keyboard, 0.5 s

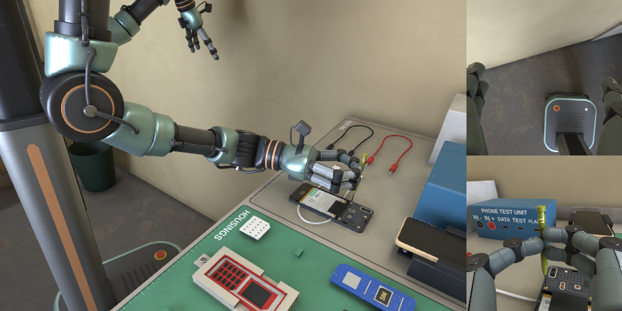R 238 318 474, 93 0 -37, -37 -1 -93, 0, tips 0 -9 130, 12 7 131, -12 7 131. L -97 238 1098, 31 93 20, 54 0 -84, 126, tips 0 75 145, 12 -74 147, -12 -74 147. Base. Camera 398, 0 51 86, 100 0 0

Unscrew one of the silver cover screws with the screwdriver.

R> d1 w1 q23
